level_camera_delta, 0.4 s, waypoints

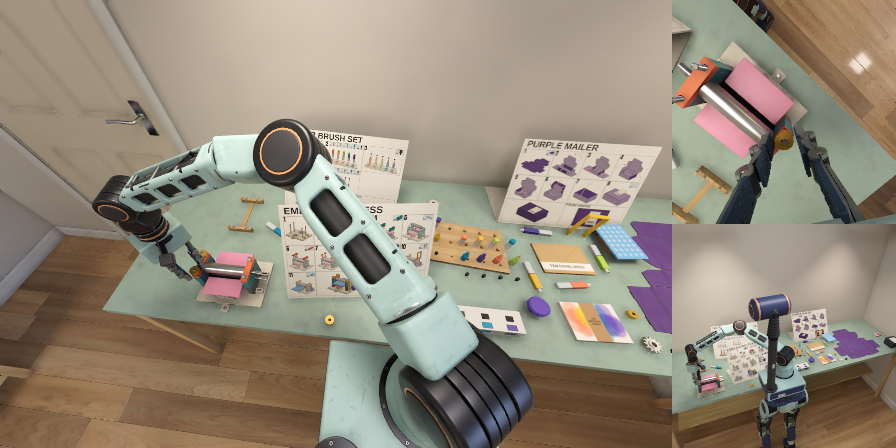R -395 623 315, 0 100 0, -62 0 -78, 32. Base. Head 6 53. Camera 756, 0 80 60, 100 0 0

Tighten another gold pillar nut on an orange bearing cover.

R499499499500520500481 B500501500
